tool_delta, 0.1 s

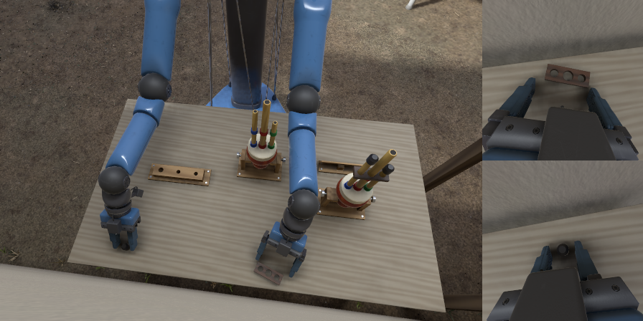R -364 861 139, -7 79 -61, -99 0 12, 43. L 87 861 85, -27 79 -55, -90 0 44, 94. Base. Camera 881, -1 90 44, 100 2 0

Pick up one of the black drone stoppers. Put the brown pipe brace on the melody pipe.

R500500500 L506506503499501502500 B500500500
